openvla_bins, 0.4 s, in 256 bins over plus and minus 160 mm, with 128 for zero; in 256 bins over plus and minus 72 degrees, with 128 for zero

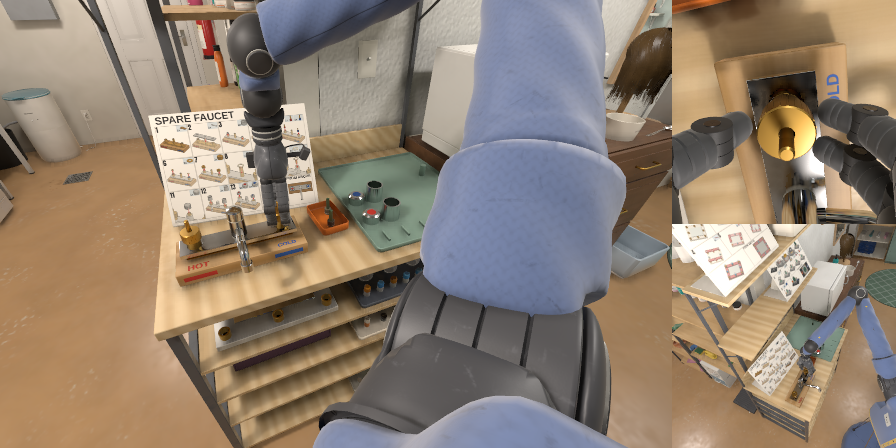R -140 -32 724, 0 79 61, 18 60 -78, 46, tips 0 -35 177, 15 34 178, -15 33 178. Base. Head -56 37. Camera 519, 0 -79 -61

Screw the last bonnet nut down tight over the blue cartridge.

128 129 127 128 70 84 77 128 128 128 128 128 128 128 128 128 128 128 128 128 128
